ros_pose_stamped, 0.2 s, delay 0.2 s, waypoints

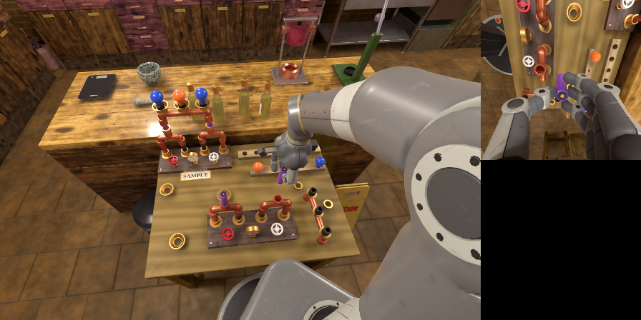R 405 276 306, 6 5 -100, 78 62 8, 18, tips 0 -20 176, 30 13 177, 0 22 179, -30 12 176. Base. Head 32 55. Camera 1 195 922, 48 30 -82, 53 -85 0
pose: {position: {x: 0.4045, y: 0.2763, z: 0.3055}, orientation: {x: 0.437, y: 0.899, z: 0.037, w: 0.018}}
gripper: {position: 0.0184}
thumb: {thumb_x: 0.0000, thumb_y: -0.0198, thumb_z: 0.1764}
index: {index_x: 0.0303, index_y: 0.0127, index_z: 0.1765}
middle: {middle_x: 0.0000, middle_y: 0.0219, middle_z: 0.1790}
ring: {ring_x: -0.0303, ring_y: 0.0121, ring_z: 0.1765}
base: {forward: 0.0000, left: 0.0000, turn_left: 0.000}
head: {pan: 0.563, tilt: 0.965}

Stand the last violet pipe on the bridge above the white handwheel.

pose: {position: {x: 0.3535, y: 0.2559, z: 0.3115}, orientation: {x: 0.437, y: 0.899, z: 0.030, w: 0.015}}
gripper: {position: 0.0031}
thumb: {thumb_x: 0.0000, thumb_y: -0.0082, thumb_z: 0.1718}
index: {index_x: 0.0303, index_y: 0.0101, index_z: 0.1759}
middle: {middle_x: 0.0000, middle_y: 0.0064, middle_z: 0.1735}
ring: {ring_x: -0.0303, ring_y: 0.0096, ring_z: 0.1758}
head: {pan: 0.561, tilt: 0.965}
